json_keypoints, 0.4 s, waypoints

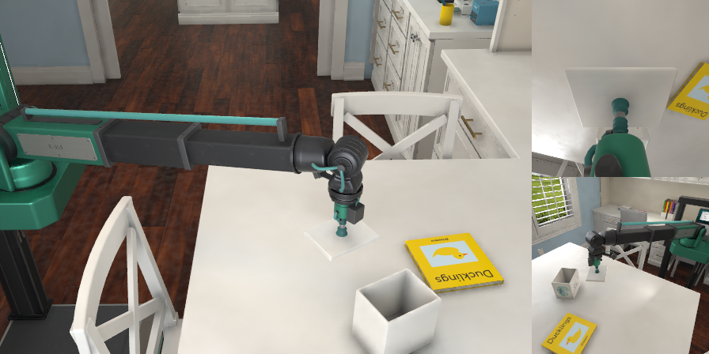R 873 -347 154, 0 0 -100, 72 70 0, 0. Camera 729 -1252 911, -1 83 -56, 100 0 -2
{"arm": {"points": [873.3, -347.9, 273.6, 866.0, -354.4, 153.6, 880.3, -340.4, 153.6]}}

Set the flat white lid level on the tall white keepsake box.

{"arm": {"points": [947.1, -461.7, 282.9, 939.5, -468.7, 162.9, 954.3, -455.2, 162.9]}}
